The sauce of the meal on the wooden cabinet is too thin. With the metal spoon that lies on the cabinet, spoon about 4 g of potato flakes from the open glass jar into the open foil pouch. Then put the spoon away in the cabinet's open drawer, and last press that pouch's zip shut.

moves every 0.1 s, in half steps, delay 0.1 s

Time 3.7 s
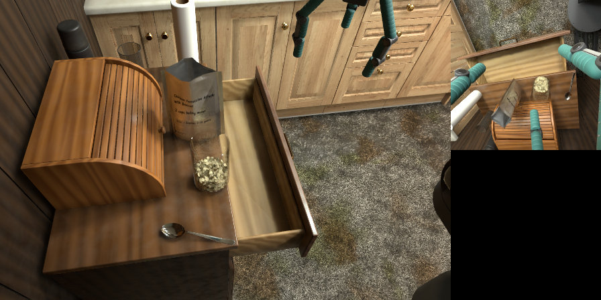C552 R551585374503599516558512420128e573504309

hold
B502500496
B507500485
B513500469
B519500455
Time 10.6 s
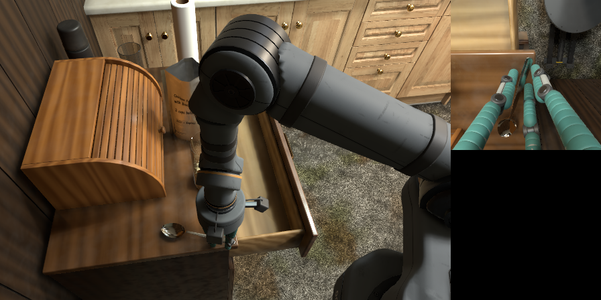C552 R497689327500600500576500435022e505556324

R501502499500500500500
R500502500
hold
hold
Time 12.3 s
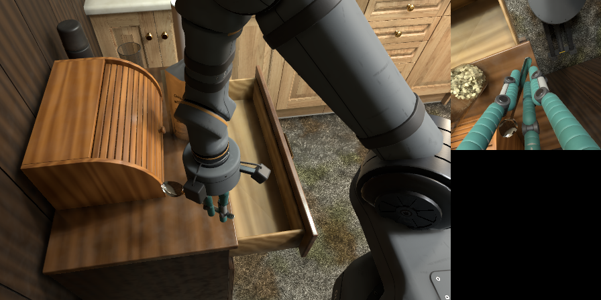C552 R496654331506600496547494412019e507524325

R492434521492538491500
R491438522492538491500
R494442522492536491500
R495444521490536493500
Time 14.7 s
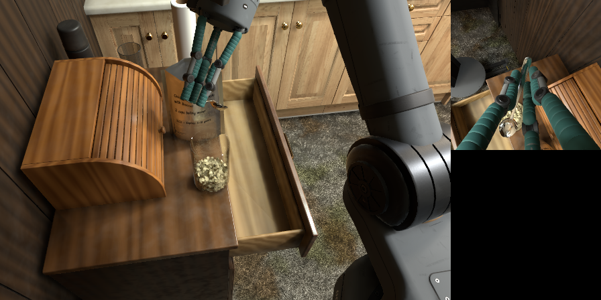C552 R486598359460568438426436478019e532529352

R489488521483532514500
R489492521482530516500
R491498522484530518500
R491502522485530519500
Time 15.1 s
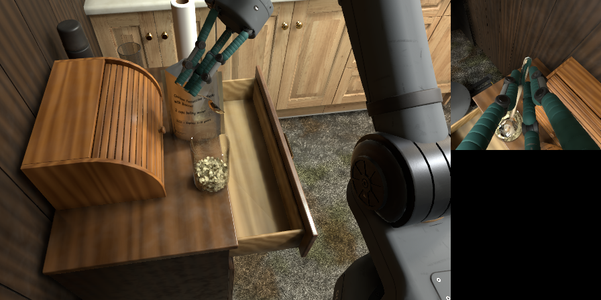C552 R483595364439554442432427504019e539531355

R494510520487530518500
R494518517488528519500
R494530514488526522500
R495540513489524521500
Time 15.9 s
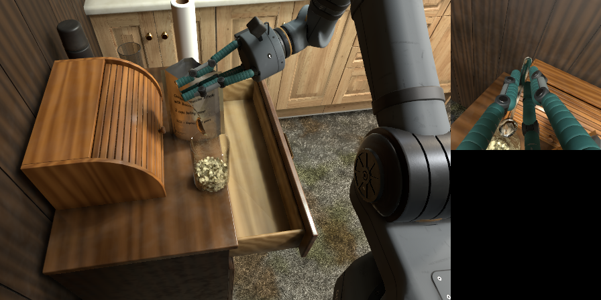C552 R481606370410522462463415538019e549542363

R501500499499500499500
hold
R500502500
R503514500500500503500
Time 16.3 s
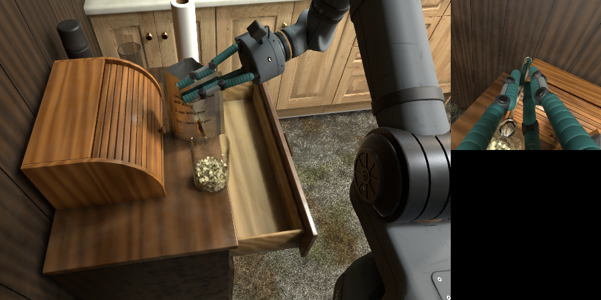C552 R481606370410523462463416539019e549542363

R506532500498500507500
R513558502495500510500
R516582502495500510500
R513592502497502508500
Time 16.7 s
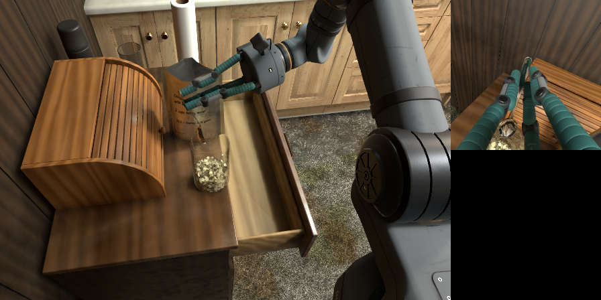C552 R482613370409518462466415540019e550551367

R508592503498502504500
R506582503499502501500
R504574502500502500500
R501562501
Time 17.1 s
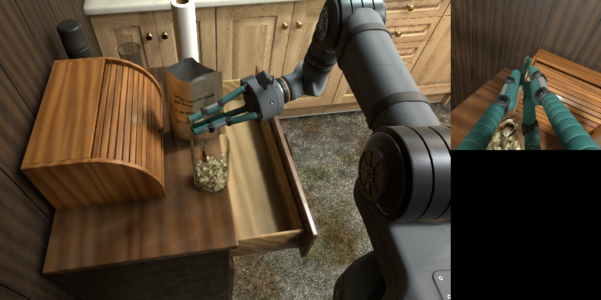C552 R484633371409512461471414543019e552573371

R501548501503502494500
R500538500506500486500
R500530500509500478500
R504522502512500472500
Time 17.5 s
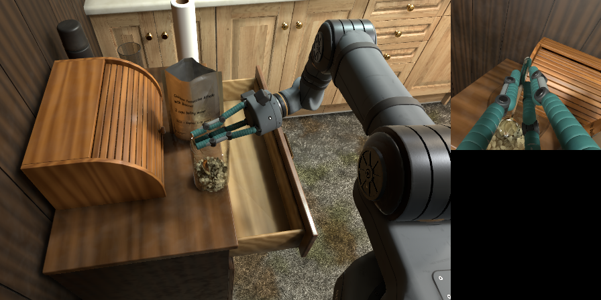C552 R485645371409516462468415541019e552581371

R510514505514500468500
R503500500514500468500
R490488495512498469500
R475482491512498469500
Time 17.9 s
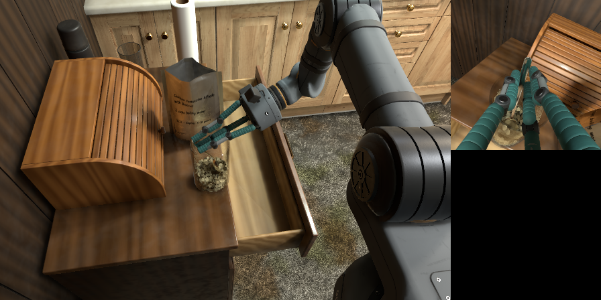C552 R485647371415539465450420533019e549566370

R465478486512498469500
R462478483512500466500
R465482483514500465500
R465488483514500465500
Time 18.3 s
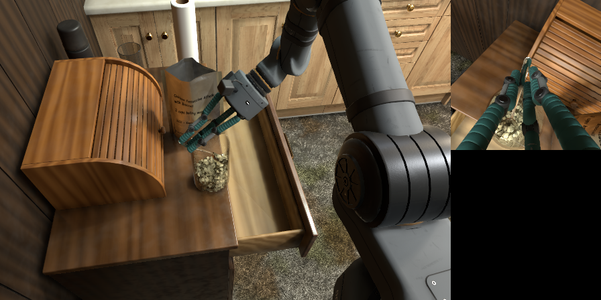C552 R479643369427562470432432526019e536546363

R467494485514498465500
R468500486515498464500
R468502486515500464500
R468506486515500464500
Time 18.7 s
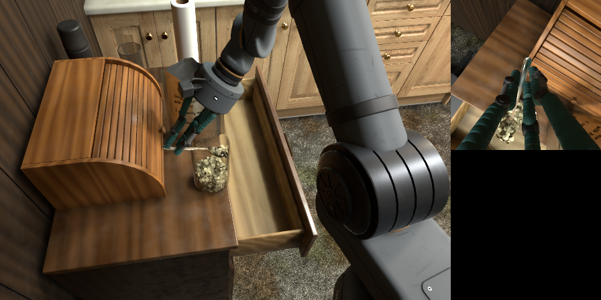C552 R472642365447582477415450519019e521532351

R471510486514500465500
R473514489514500465500
R475516491515500464500
R478510491515500467500
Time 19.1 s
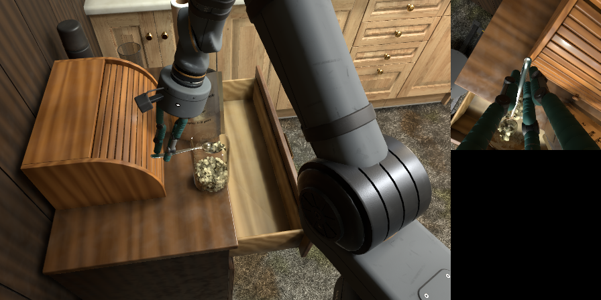C552 R465644362471595487405473515019e506528340

R482502492514500468500
R490496495511500476500
R496492498508502485500
R500494500503502492500
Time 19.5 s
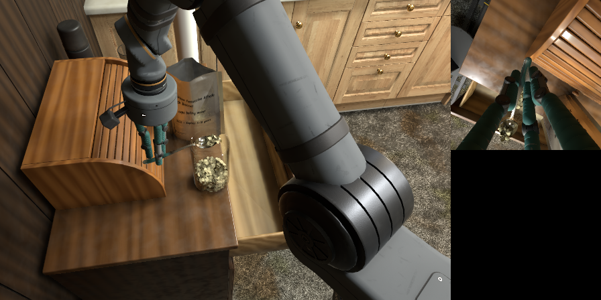C552 R461644361492600497401493513019e493529331

hold
hold
hold
hold
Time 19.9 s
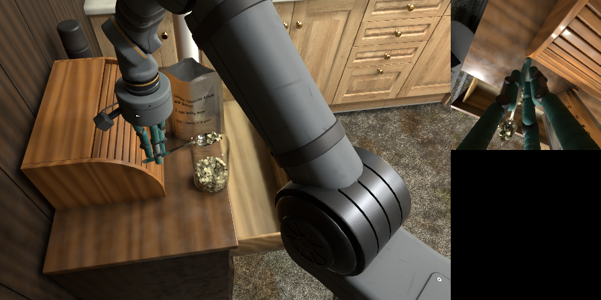C552 R461644361496600498401496513019e491529330

hold
R501490501501496499500
R500476503502494496500
R497458506502488493500
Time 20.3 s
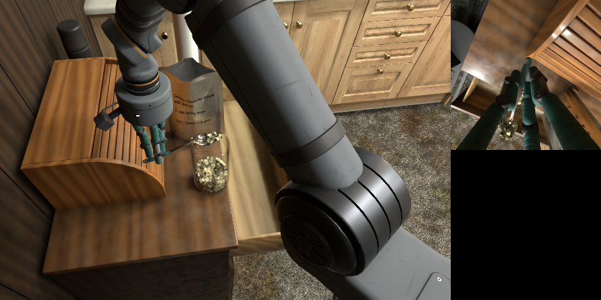C552 R461643361496600499401496512019e492528329

R495442510505484490500
R494436520505478490500
R489438529505476490500
R487450545504474493500
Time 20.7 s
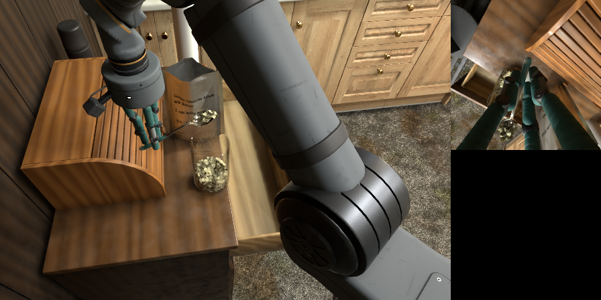C552 R460631363502600501400502500019e492525326

R483464557504472496500
R480480566501472499500
R478492570500474503500
R477496571500476511500
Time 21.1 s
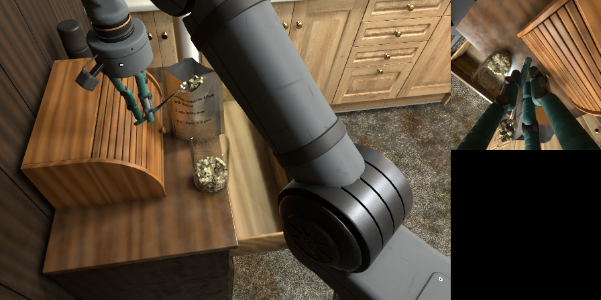C552 R456622375505600504402506480019e490531331

R478494570501478518500
R484486556498482527500
R490480539496488534500
R498476524493494537500
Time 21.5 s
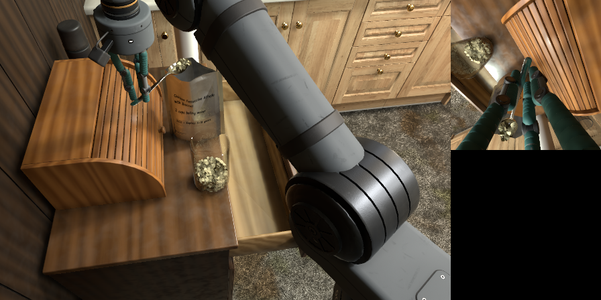C552 R452621389493600502407494464019e493539341

R504474510492498538500
R508474503492500538500
R513476502492502538500
R516478502492500538500
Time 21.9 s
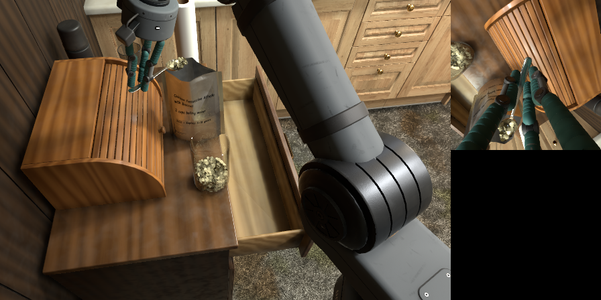C552 R452616392466594496414467462019e506533345

R518480505493500537500
R521482505493502537500
R523486504493500537500
R524486502495500538500
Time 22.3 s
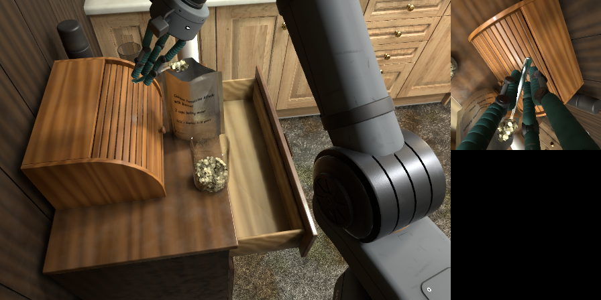C552 R456612393441580492427442464019e519529348

R524488502495500538500
R527488502496500537500
R528490504495500535500
R530492505493500537500
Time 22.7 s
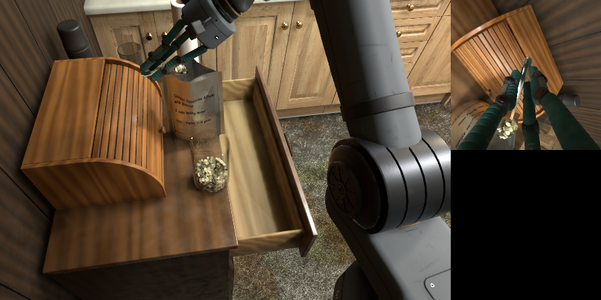C552 R461609393421560489446423467019e531531354

R531492504495498538500
R531494504496500537500
R531496504496500537500
R531498504496500537500
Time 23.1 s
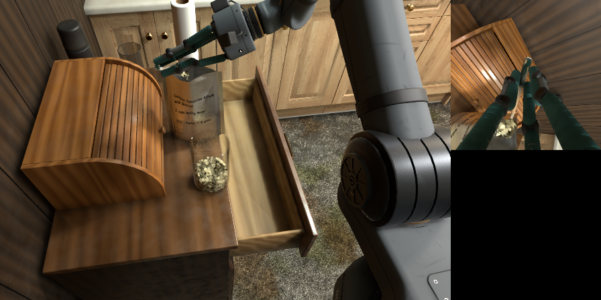C552 R468607394407535488470410470019e541540361

R532500505495500538500
R534502504495500538500
R534504504496500537500
R532506502495500535500
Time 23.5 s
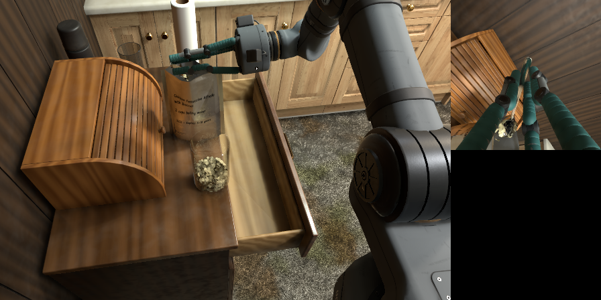C552 R476607395401504487500403474019e551560370

R531508504493500537500
R532510505495500538500
R532512505496500537500
R530512505495502535500
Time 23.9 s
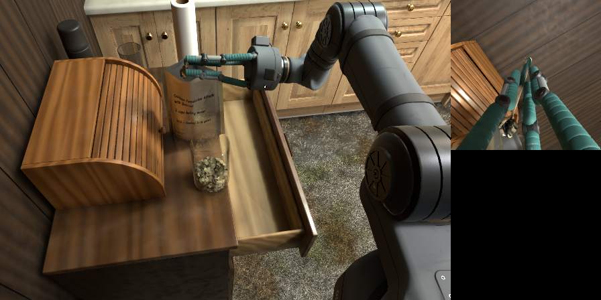C552 R482609396403479487524406477019e554577371

R525512504495502532500
R517508503496502525500
R510506502498502516500
R506502500498502507500
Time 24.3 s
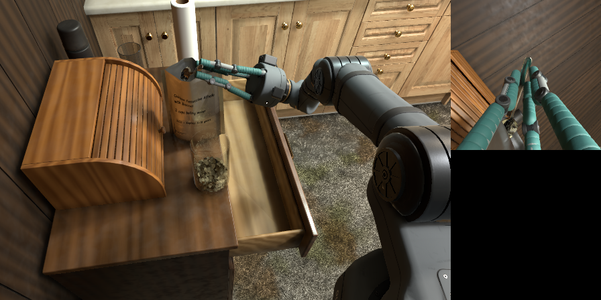C552 R488611397411457488545413480019e555599367

hold
hold
hold
hold
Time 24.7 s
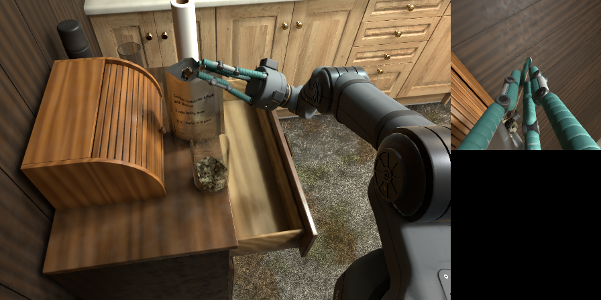C552 R489612397412454489547414480019e555602365

hold
hold
hold
R499488501497498497500
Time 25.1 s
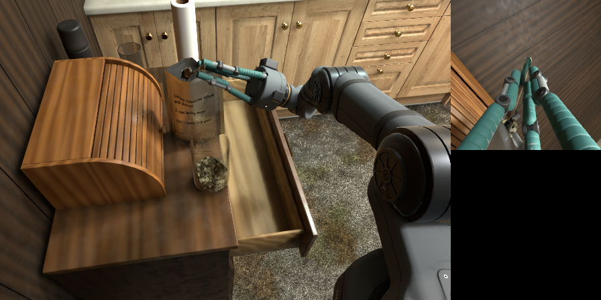C552 R489612397412454489547414480019e555602365

R498472504495494491500
R497450503492490483500
R497436500488486476500
R498432489484482471500
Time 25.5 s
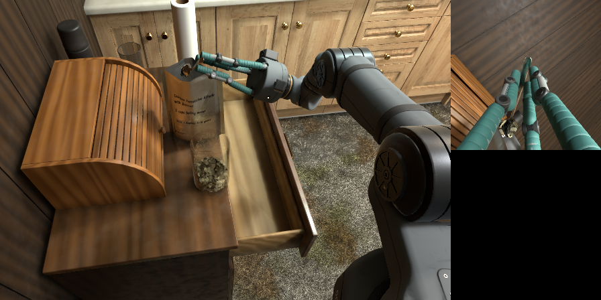C552 R488604398408462487540409487019e557582371

R498438477484482471500
R498446466484482471500
R501454458484482471500
R503466445484482471500
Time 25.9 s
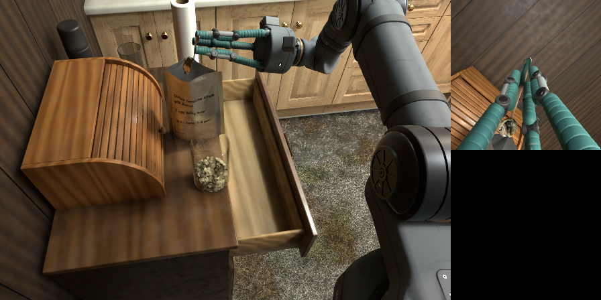C552 R488592393404479481521402502019e558562370

R503474436482482473500
R501486434482480473500e501436472
R499498435484480471500
R498514442484482471500
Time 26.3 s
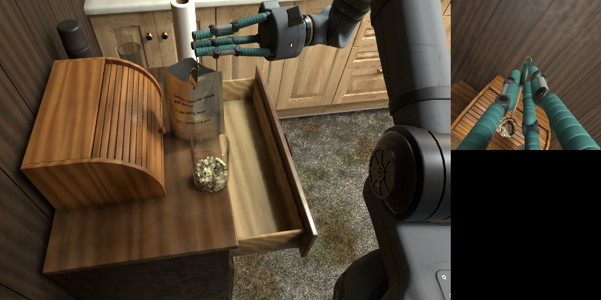C552 R488587378405499468495402518019e558541363

R492528450484482471500
R483548464481480471500
R479566478482482473500
R479584492485486475500
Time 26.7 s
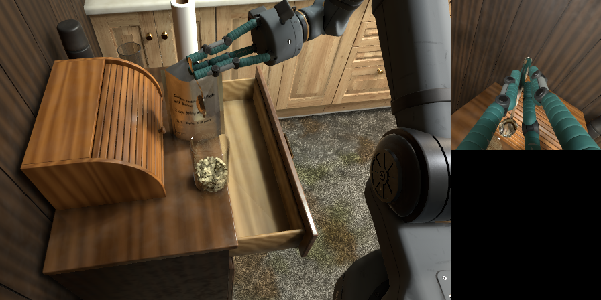C552 R487592369411513456473408527019e554539362

R483598502486490483500
R494604505490494495500
R507604507493500507500
R511598509494504508500
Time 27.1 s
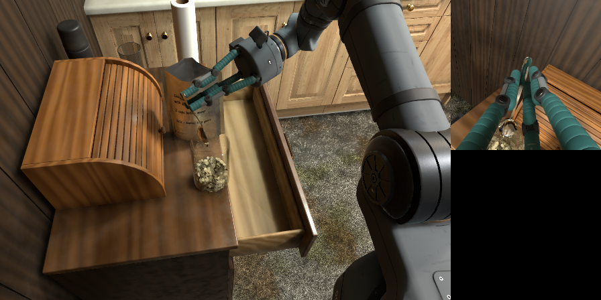C552 R483613368418518446459415533019e548556368

R510592507497504506500
R504584504500502503500
R503574503
R503560503
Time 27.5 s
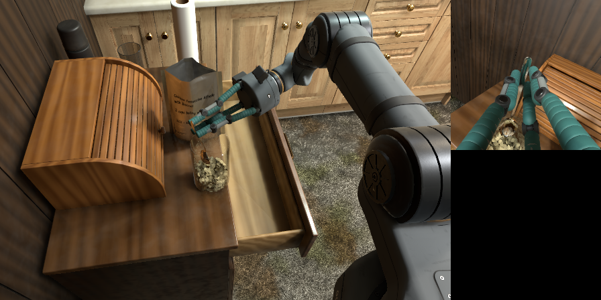C552 R485633369417512446464414537019e549580371

R503548503504502496500
R501538501510502488500
R501530501513502479500
R505522506516500474500
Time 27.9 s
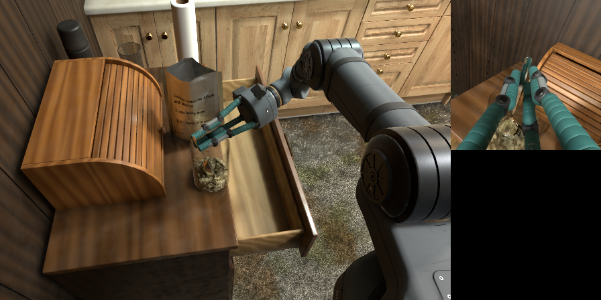C552 R485645369417517447461414534019e549588370

R511514509519500471500
R501502501518500472500
R488488493516500474500
R474480484516500471500
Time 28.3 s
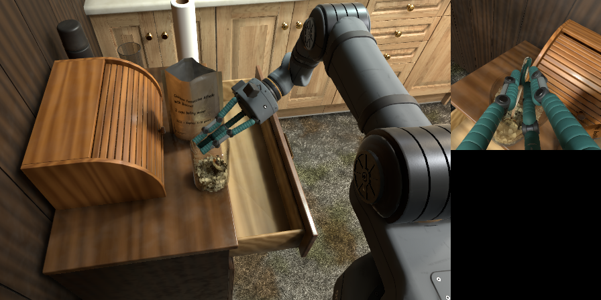C552 R486648370422539451445420524019e546572371

R468476481518502469500
R465478478519504468500
R465482481519504468500
R465488483518504467500
